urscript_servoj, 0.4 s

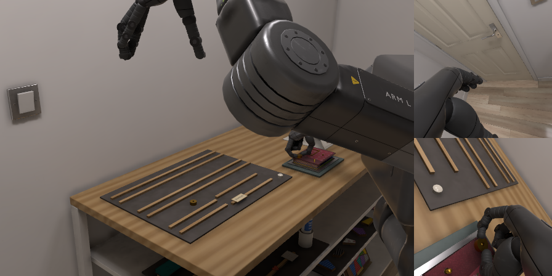R joints -44 38 63 83 84 -66 -52, 130 -678 35, 0 0 -100, 100 -8 0, 2, tips 8 34 107, 27 58 109, 6 44 69, -10 41 62, -21 40 56. L joints 112 22 -61 88 74 -112 59, 466 82 531, 0 0 -100, -100 0 0, 96, tips 15 12 123, 21 -106 124, 4 -106 125, -13 -107 122, -28 -104 102. Torso joints 360. Base. Camera 331 787 646, 8 -93 -35, -100 -9 0
servoj([-0.7687, 0.6610, 1.1079, 1.4555, 1.4594, -1.1481, -0.9109]) # right
rq_move(250) # right
set_thumb([0.008, 0.034, 0.107]) # right
set_index([0.027, 0.058, 0.109]) # right
set_middle([0.006, 0.044, 0.069]) # right
set_ring([-0.010, 0.041, 0.062]) # right
set_little([-0.021, 0.040, 0.056]) # right
servoj([1.9475, 0.3909, -1.0622, 1.5382, 1.2870, -1.9497, 1.0291]) # left
rq_move(0) # left
set_thumb([0.015, 0.012, 0.123]) # left
set_index([0.021, -0.106, 0.124]) # left
set_middle([0.004, -0.106, 0.125]) # left
set_ring([-0.013, -0.107, 0.122]) # left
set_little([-0.028, -0.104, 0.102]) # left
set_torso([0.360])
set_base([0.000, 0.000, 0.0000])

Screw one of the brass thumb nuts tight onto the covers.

servoj([-0.7692, 0.6596, 1.1076, 1.4568, 1.4589, -1.1482, -0.9105]) # right
rq_move(255) # right
set_thumb([0.018, 0.037, 0.104]) # right
set_index([0.020, 0.055, 0.106]) # right
set_ring([-0.010, 0.041, 0.061]) # right
set_little([-0.022, 0.040, 0.055]) # right
set_base([0.000, 0.000, 0.0001])
